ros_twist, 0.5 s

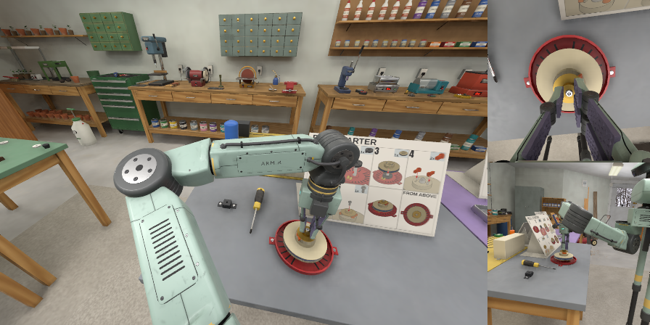R 580 -72 93, 0 0 -100, -5 -100 0, 15. Base. Camera 242 23 510, 80 22 -55, 26 -97 0

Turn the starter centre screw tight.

twist: {linear: {x: -0.001, y: -0.002, z: 0.000}, angular: {x: 0.01, y: 0.00, z: 2.25}}
gripper: {position: 0.015}
cmd_vel: {linear: {x: 0.000, y: 0.000}, angular: {z: 0.000}}
